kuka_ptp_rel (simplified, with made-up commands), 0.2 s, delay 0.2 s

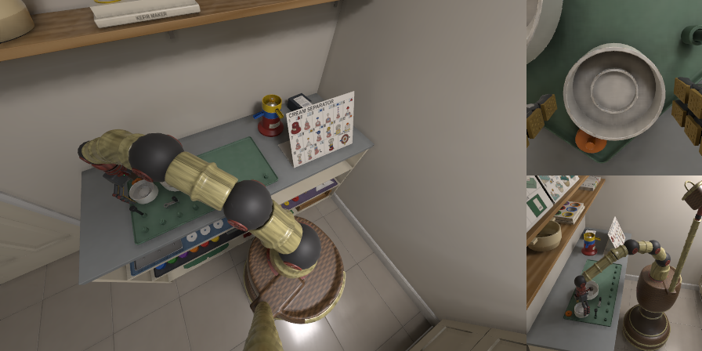R joints -26 43 20 56 0 61 -5, 709 334 59, -1 0 -100, -51 86 0, 128. Torso joints 140. Base. Camera 31 150 816, 40 -35 -85, -66 -75 1

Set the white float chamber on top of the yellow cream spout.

PTP_REL {A1 -0.03, A2 0.34, A3 0.30, A4 0.06, A5 0.00, A6 -0.73, A7 0.03}
